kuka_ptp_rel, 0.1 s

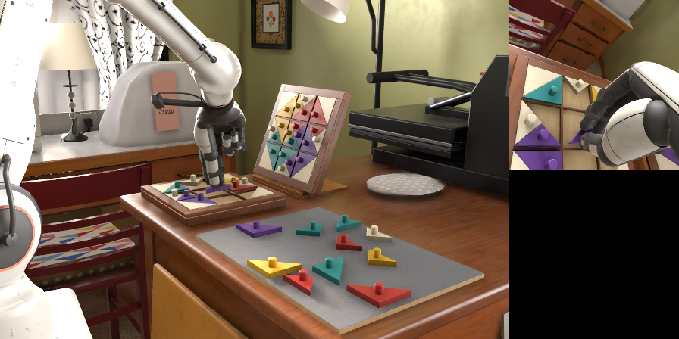R joints -32 13 108 35 34 -80, 526 405 62, 9 3 -100, 36 93 6, 1, tips 22 55 176, 33 77 177, 9 79 177, -15 61 80, -31 60 72. Torso joints 370. Camera 89 -664 371, 44 87 -24, 89 -45 0

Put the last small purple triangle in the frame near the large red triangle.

PTP_REL {A1 -0.07, A2 -0.06, A3 0.55, A4 1.07, A5 -0.80, A6 -0.86}
GRIP(0.0)
